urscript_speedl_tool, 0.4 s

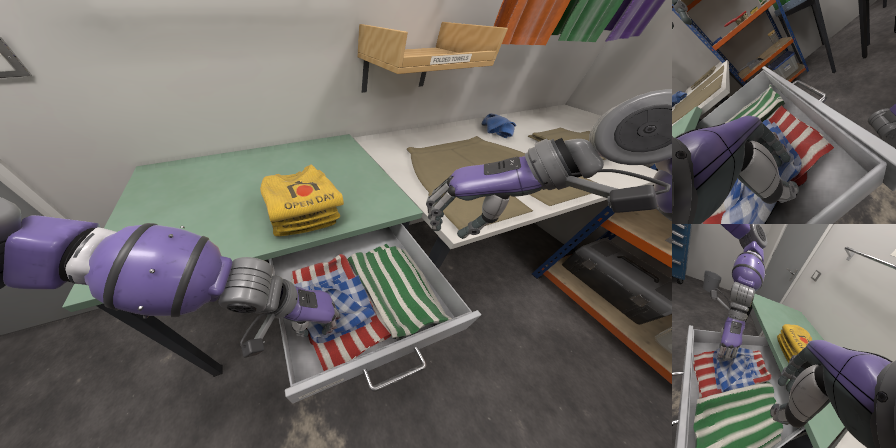R 201 280 273, -8 100 4, -90 -9 42, 27, tips 15 26 124, 21 68 125, 4 68 125, -12 69 121. L -45 515 185, -7 100 -2, -97 -7 -24, 30, tips 15 -23 125, 21 -68 126, 4 -69 125, -13 -69 122. Base. Head 0 45. Camera 1249, 0 71 71, 100 0 0

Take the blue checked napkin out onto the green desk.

speedl(in_tool([0.000, 0.000, 0.000, 0.00, 0.00, 0.00]), a=5) # right
rq_move(183) # right
set_thumb([0.000, 0.000, 0.000]) # right
set_index([0.000, 0.000, 0.000]) # right
set_middle([0.000, 0.000, 0.000]) # right
set_ring([0.000, 0.000, 0.000]) # right
speedl(in_tool([0.000, 0.000, 0.000, 0.00, 0.00, 0.00]), a=5) # left
rq_move(214) # left
set_thumb([0.000, -0.017, 0.000]) # left
set_index([0.000, 0.019, 0.000]) # left
set_middle([0.000, 0.016, 0.000]) # left
set_ring([0.000, 0.019, 0.000]) # left
set_base([0.000, 0.000, 0.000])
set_head([0.00, 0.00])
